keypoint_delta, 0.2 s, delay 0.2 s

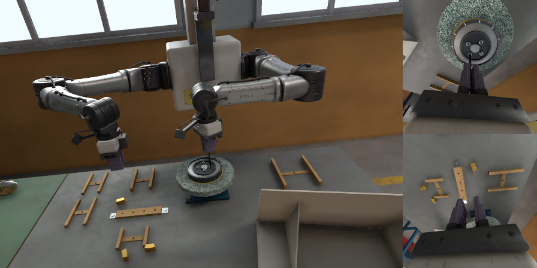R -302 447 640, 0 100 0, -14 0 99, 19. L -15 447 695, 1 100 0, -49 0 87, 5. Base. Camera 627, -4 49 87, 100 9 0

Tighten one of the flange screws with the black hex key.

R500500500 L501501501505500496495500502 B500500500
